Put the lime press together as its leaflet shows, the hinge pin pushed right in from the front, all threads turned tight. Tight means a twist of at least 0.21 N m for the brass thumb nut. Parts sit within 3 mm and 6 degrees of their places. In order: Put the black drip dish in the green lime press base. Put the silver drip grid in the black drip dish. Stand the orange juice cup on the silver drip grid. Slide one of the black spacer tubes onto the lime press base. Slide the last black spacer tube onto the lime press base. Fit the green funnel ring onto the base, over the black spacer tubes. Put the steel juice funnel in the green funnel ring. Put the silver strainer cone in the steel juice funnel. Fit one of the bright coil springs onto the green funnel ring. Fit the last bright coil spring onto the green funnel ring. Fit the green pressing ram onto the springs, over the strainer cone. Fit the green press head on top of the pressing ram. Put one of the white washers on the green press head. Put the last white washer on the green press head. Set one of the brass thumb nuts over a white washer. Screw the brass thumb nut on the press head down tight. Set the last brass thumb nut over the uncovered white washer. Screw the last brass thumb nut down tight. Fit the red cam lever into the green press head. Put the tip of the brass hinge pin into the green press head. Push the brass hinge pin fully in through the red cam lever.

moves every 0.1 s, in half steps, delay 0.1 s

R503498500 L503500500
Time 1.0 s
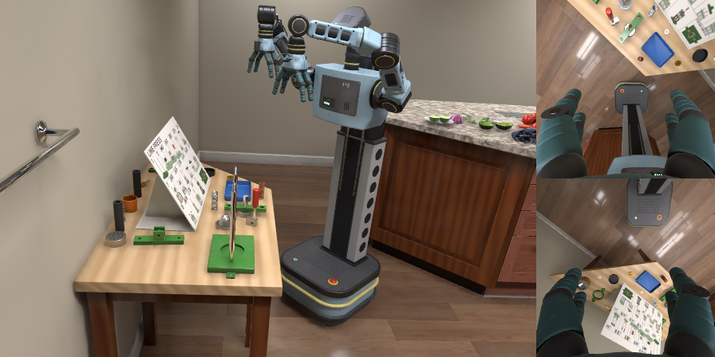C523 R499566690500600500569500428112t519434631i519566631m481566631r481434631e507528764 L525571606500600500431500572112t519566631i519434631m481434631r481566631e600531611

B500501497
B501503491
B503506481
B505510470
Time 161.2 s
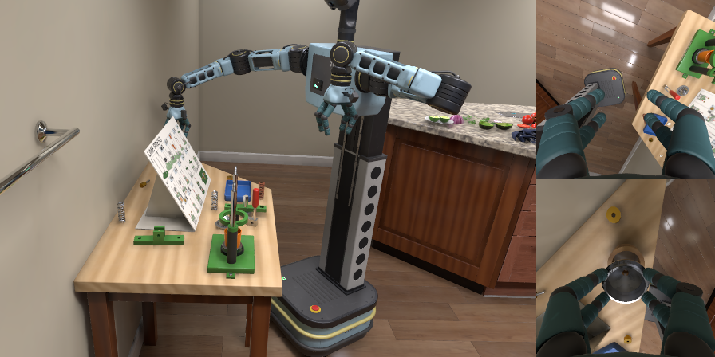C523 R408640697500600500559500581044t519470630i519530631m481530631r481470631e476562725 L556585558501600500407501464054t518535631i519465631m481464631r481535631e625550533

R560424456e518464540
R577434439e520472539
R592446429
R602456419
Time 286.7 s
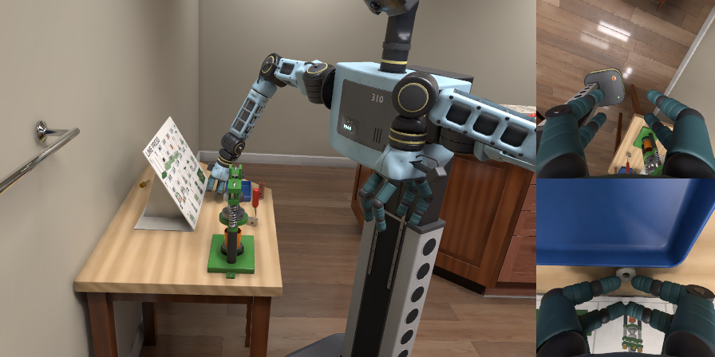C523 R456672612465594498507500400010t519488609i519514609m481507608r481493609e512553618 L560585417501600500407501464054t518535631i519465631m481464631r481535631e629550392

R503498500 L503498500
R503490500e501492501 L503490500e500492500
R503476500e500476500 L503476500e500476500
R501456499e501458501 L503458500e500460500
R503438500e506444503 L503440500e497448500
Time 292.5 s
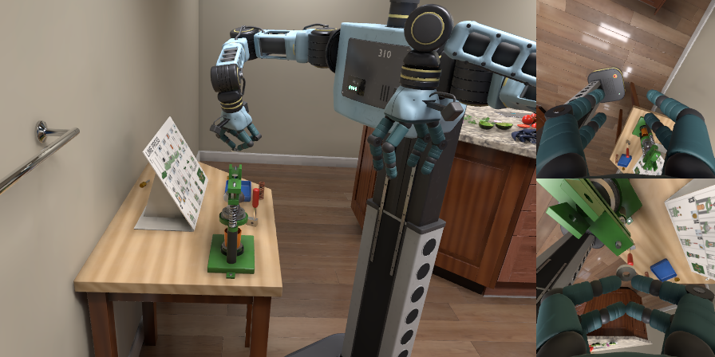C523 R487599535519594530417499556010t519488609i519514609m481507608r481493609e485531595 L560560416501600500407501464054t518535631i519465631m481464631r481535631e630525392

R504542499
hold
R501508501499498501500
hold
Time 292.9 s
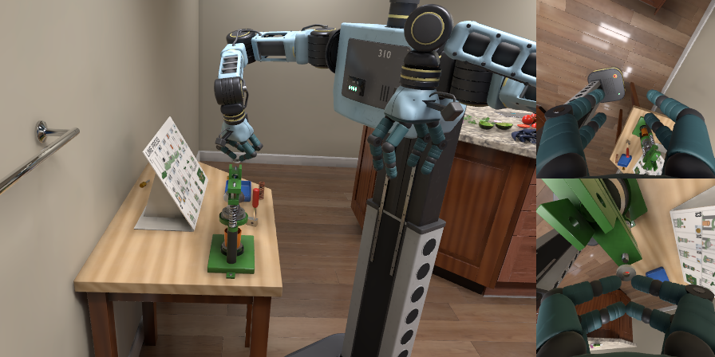C523 R487605535517593531412500547010t519488609i519514609m481507608r481493609e483533591 L560560417501600500407501464054t518535631i519465631m481464631r481535631e630525392

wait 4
R503500503
hold
hold
R501500501
hold
hold
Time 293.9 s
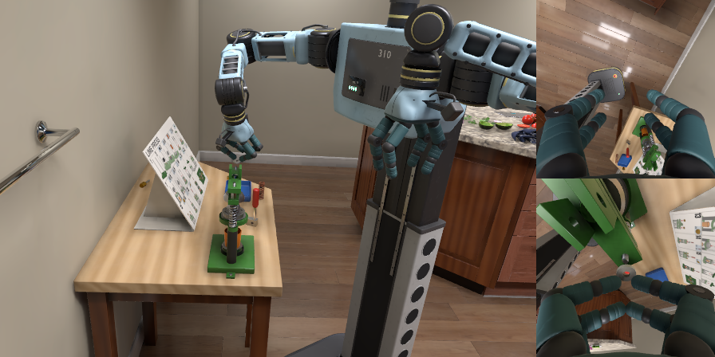C523 R487605535516594531412500547010t519488609i519514609m481507608r481493609e483533591 L560560416501600500407501464054t518535631i519465631m481464631r481535631e630525392

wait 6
R500500497
R498502491
R496502490
hold
R499500496
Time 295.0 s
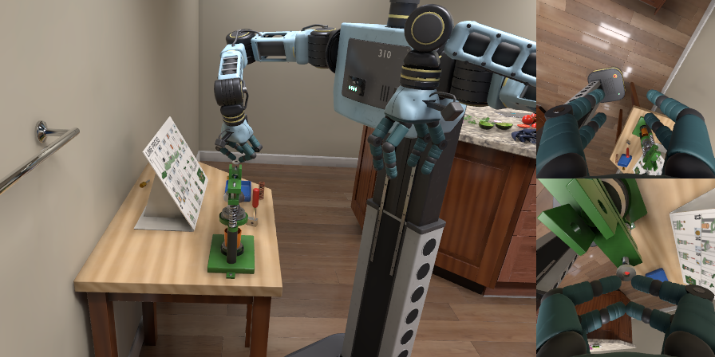C523 R487606534516594531412500547010t519488609i519514609m481507608r481493609e482534590 L560560417501600500407501464054t518535631i519465631m481464631r481535631e630525392

R500504500
R501508501
R501512501
R501514501
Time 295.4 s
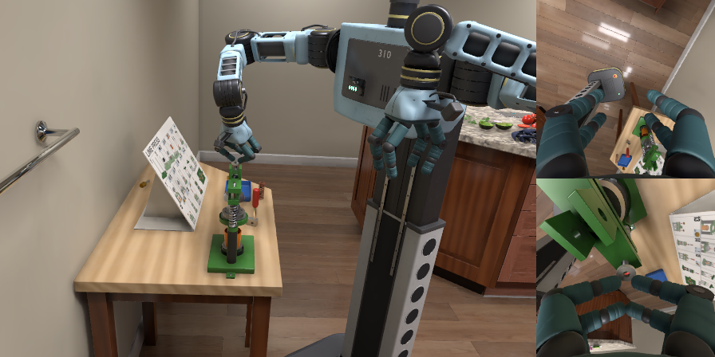C523 R486606533516594531412500547010t519488609i519514609m481507608r481493609e482534590 L560560416501600500407501464054t518535631i519465631m481464631r481535631e630525392

R501514501
R501516501
R501516501
R501496501
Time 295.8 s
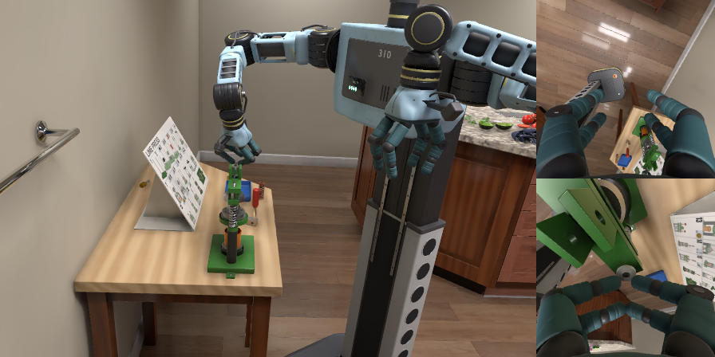C523 R486608533516594531412500547010t519488609i519514609m481507608r481493609e482535589 L560560416501600500407501464054t518535631i519465631m481464631r481535631e630525392

hold
hold
hold
hold
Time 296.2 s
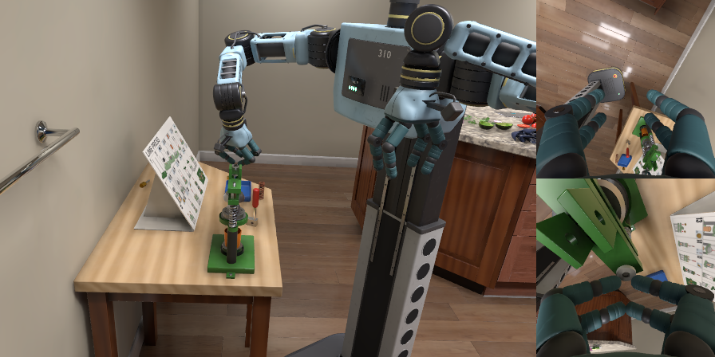C523 R486608533516594531412500547010t519488609i519514609m481507608r481493609e482535589 L560560416501600500407501464054t518535631i519465631m481464631r481535631e630525392

hold
hold
R503500500501500501500
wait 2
R504500502
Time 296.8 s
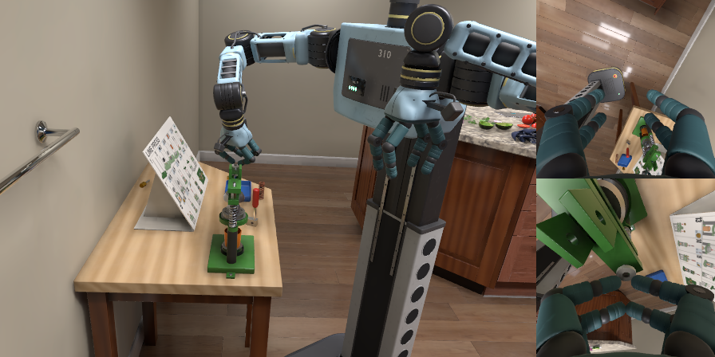C523 R486608533516594531412499547010t519488609i519514609m481507608r481493609e482535589 L560560417501600500407501464054t518535631i519465631m481464631r481535631e630525392

R503500503
hold
R501502504
R498502504
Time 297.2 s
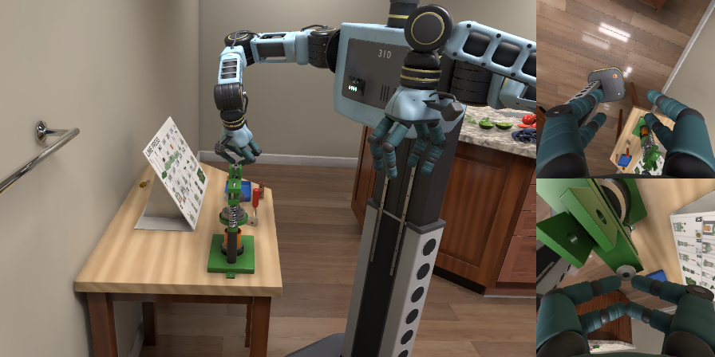C523 R487608533516594532412499547010t519488609i519514609m481507608r481493609e482535589 L560560416501600500407501464054t518535631i519465631m481464631r481535631e630525392

hold
R499500501
R497500500
R499500499
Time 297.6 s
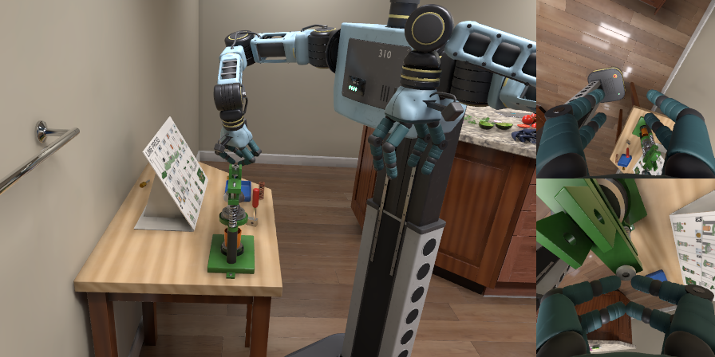C523 R486608533516594532412499547010t519488609i519514609m481507608r481493609e482535589 L560560416501600500407501464054t518535631i519465631m481464631r481535631e630525392

hold
R501500499
hold
R503500500
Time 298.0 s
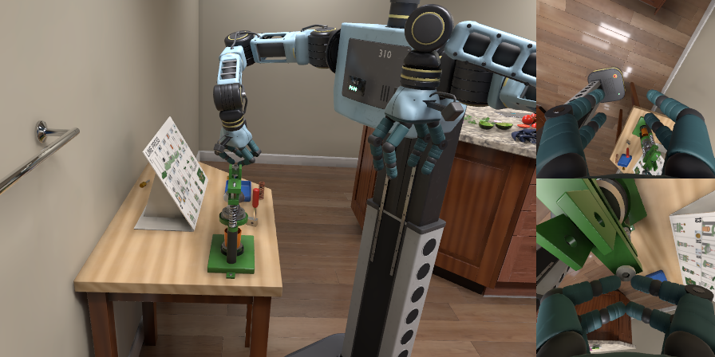C523 R486609533516594532412499547010t519487609i519513609m481507608r481493609e482535589 L560560416501600500407501464054t518535631i519465631m481464631r481535631e630525392

hold
R503500503
R503504503
R501506504
R501510501
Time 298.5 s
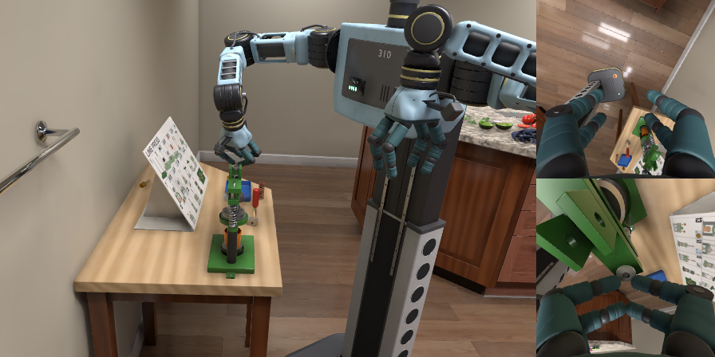C523 R486609533516594532412499547010t519488609i519514609m481507608r481493609e482535589 L560560416501600500407501464054t518535631i519465631m481464631r481535631e630525392

R501510501
R501508501
hold
hold
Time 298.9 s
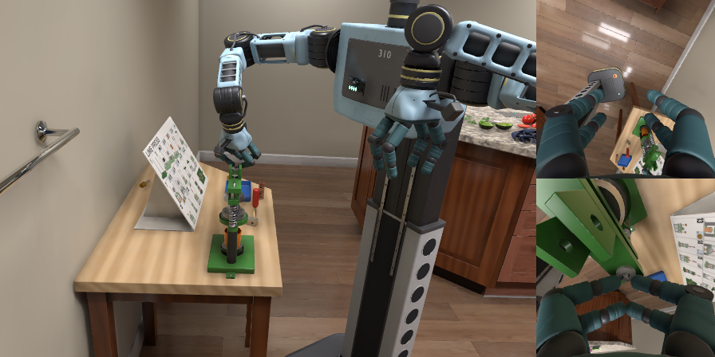C523 R486610533516594532412499547010t519488609i519513609m481507608r481493609e482535588 L560560416501600500407501464054t518535631i519465631m481464631r481535631e630525392

Rt500501500i500497498
Ri500499499
Rt500499500i500501500m500501500r500499500
Rt500497500i500503500m500503500r500497500
Rt500495500i500505500m500505500r500495500
Rt500493500i500507500m500510500r500490500
Rt500496500i500503500m500509500
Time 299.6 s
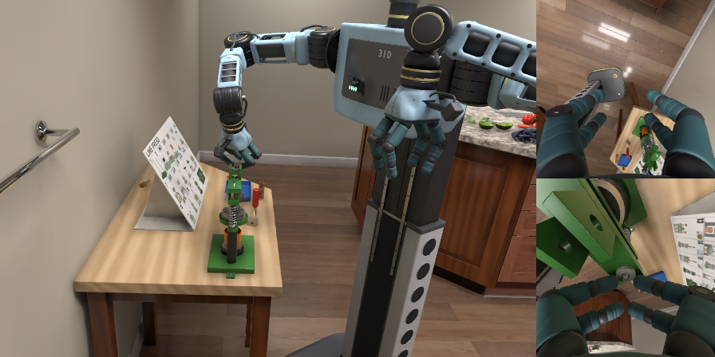C523 R486611533516594532412499547017t519484609i519517609m481511609r481489609e482535588 L560560416501600500407501464054t518535631i519465631m481464631r481535631e630525392

hold
Rr500497500
hold
hold
R501486501
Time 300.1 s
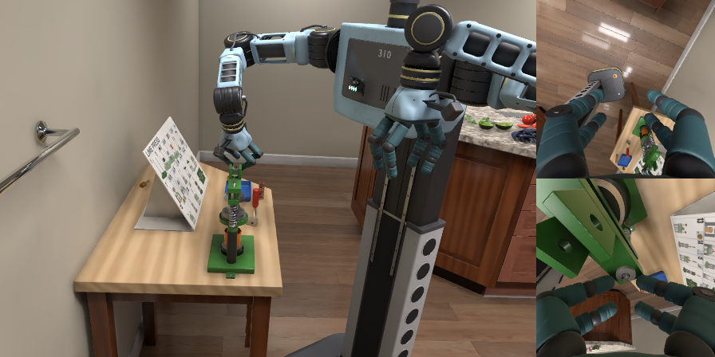C523 R486611533516594532412499547022t519481609i519519609m481519609r481481609e482535588 L560560416501600500407501464054t518535631i519465631m481464631r481535631e630525392

R501472501
R503456506
R501452513
R498462527
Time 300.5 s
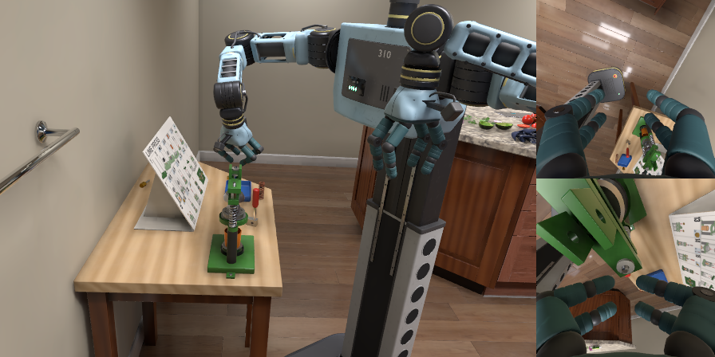C523 R486606533516594531412499547022t519481609i519519609m481519609r481481609e482534589 L560560416501600500407501464054t518535631i519465631m481464631r481535631e630525392

R496480539499500499500
R491508558
R490534572
R488560584
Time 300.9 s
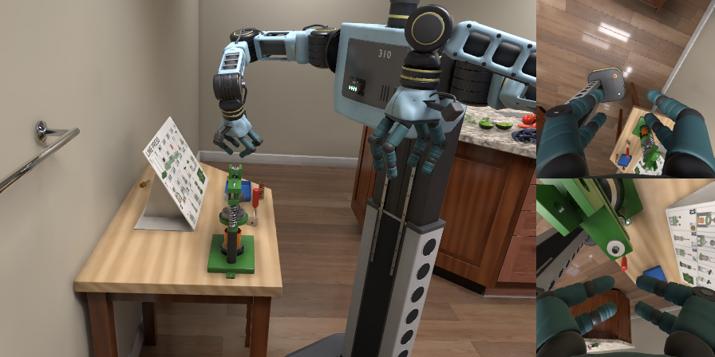C523 R485604539516594531412500547022t519481609i519519609m481519609r481481609e485533595 L560560416501600500407501464054t518535631i519465631m481464631r481535631e630525392

R488576593
R488586596
R488586593
R492562568
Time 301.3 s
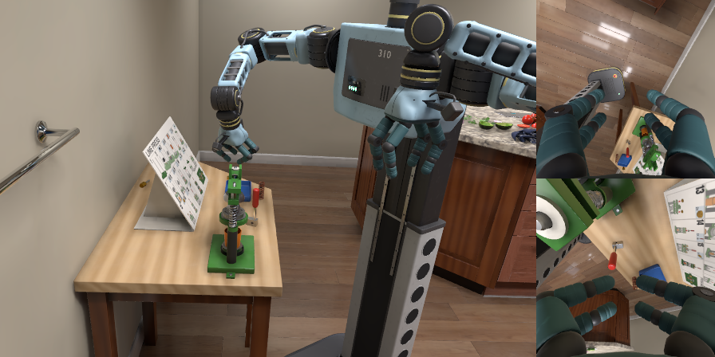C523 R483615553517594531412500547022t519481609i519519609m481519609r481481609e492533603 L560560417501600500407501464054t518535631i519465631m481464631r481535631e630525392

R497536541
hold
hold
R501500501
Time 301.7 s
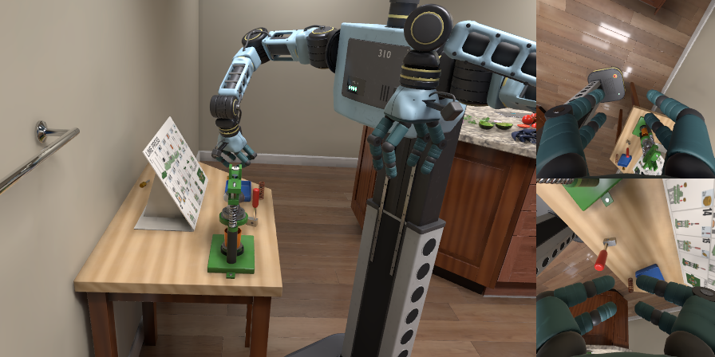C523 R482622560516594531412500547022t519481609i519519609m481519609r481481609e495533606 L560560417501600500407501464054t518535631i519465631m481464631r481535631e630525392

hold
hold
B497494500
B491485500
B484473500
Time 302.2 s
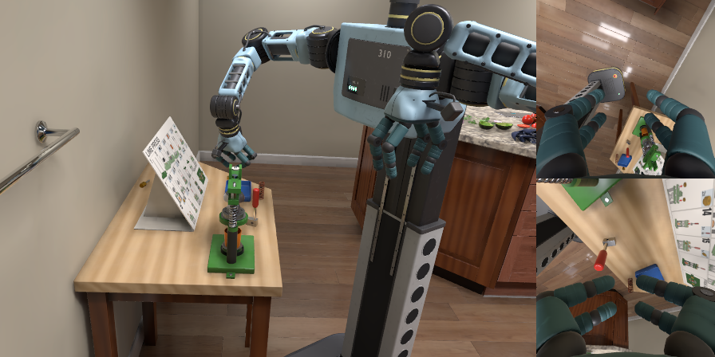C523 R482622560516594531412500547022t519481609i519519609m481519609r481481609e495533607 L560560417501600500407501464054t518535631i519465631m481464631r481535631e630525393

B479464500
B474454500
B470448500
B467443500
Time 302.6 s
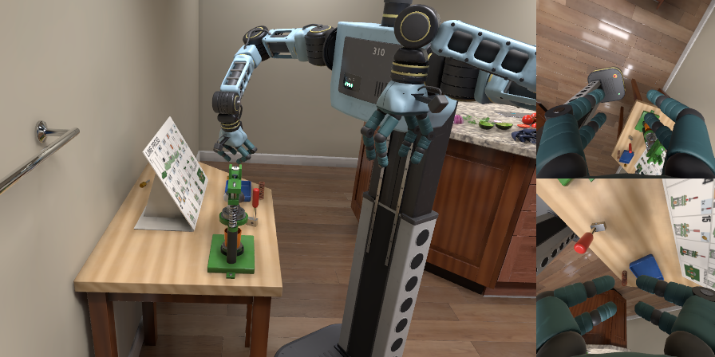C523 R482622576516594531412500547022t519481609i519519609m481519609r481481609e495533623 L560560433501600500407501464054t518535631i519465631m481464631r481535631e629525409

B466441501
B466441501
B467444500
B470448500
